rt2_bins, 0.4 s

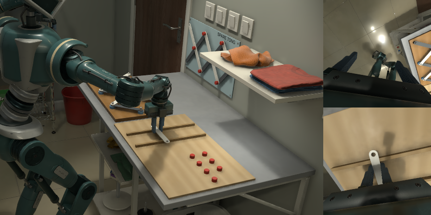R 314 -444 29, 0 0 -100, 91 -42 0, 21. L 331 358 253, 0 0 -100, 42 -91 0, 110. Base. Camera -916 -1443 862, 71 57 -42, 65 -76 7

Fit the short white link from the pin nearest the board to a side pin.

0 135 135 154 128 128 113 255 128 128 128 128 128 128 0 128 128 128
